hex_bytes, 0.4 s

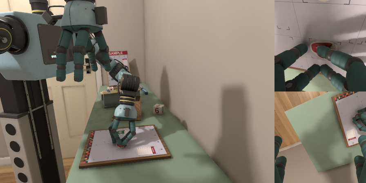R -111 44 371, 0 100 0, 24 0 97, 112, tips 19 -66 131, 19 66 131, -19 66 131, -19 -66 131. L -68 334 555, -16 91 -39, 97 21 10, 13, tips 17 2 129, 19 -27 133, -19 -7 131, -19 7 131. Base. Camera 367, -1 26 97, 100 3 0

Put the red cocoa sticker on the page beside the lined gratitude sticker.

8008008008008008000008008008008008008008008008008008008007DA80C79276E7E97DCDAA8008008008007EF7F3800800800800800800800800800
